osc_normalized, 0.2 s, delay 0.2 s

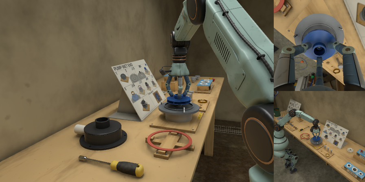R 287 -515 129, 1 0 -100, 36 -93 0, 49, tips 0 -33 146, 28 16 147, -28 16 147. Base. Camera 60 408 372, 42 -88 -23, -91 -42 -4

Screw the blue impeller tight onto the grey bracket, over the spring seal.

[0.000, 0.000, 0.000, 0.000, 0.000, -0.092, 0.51, 0.000, 0.018, 0.000, -0.020, -0.012, 0.000, 0.022, -0.005, 0.000, 0.000, 0.000, 0.000]
